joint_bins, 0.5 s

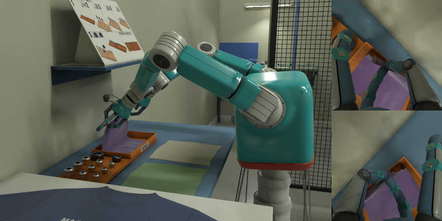R joints 115 34 -106 84 -112 55 88, 649 -65 139, 71 1 -70, -70 -1 -71, 0, tips 0 -7 120, 85 0 117, 0 4 119, -75 0 122. L joints 125 40 -124 93 -109 42 94, 644 142 135, 70 1 -71, 71 1 70, 0, tips 0 7 121, 75 0 122, 0 -6 120, -75 0 122. Torso joints 315. Base. Camera -11 1328 488, 32 -92 -22, -95 -32 -1

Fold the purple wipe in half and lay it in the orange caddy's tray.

119 120 127 110 126 121 121 0 128 128 128 128 128 128 128 128 128 128 128 128 116 121 129 111 128 123 122 0 128 128 128 128 128 128 128 128 128 128 128 128 128 128 128 128
